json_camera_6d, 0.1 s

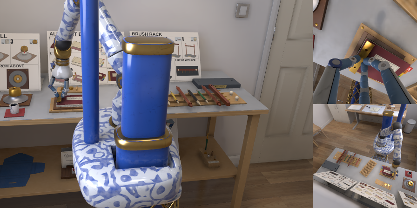R -438 -44 1543, -12 91 41, 97 2 26, 5, tips 0 -21 146, 4 1 146, -6 1 145. Base. Camera 1476, 6 -91 -41
{"arm": {"position": [-0.438, -0.044, 1.543], "rotation": [-0.224, -0.424, 0.878, 0.967, 0.017, 0.255], "gripper": 0.005, "thumb": [0.000, -0.021, 0.146], "index": [0.004, 0.001, 0.146], "middle": [-0.006, 0.001, 0.145]}, "base": [0.000, 0.000, 0.000]}

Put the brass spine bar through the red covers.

{"arm": {"position": [-0.438, -0.036, 1.546], "rotation": [-0.225, -0.420, 0.879, 0.968, 0.010, 0.253], "gripper": 0.006, "thumb": [0.000, -0.009, 0.141], "index": [-0.012, -0.007, 0.135], "middle": [0.009, -0.005, 0.136]}, "base": [0.000, 0.000, 0.000]}
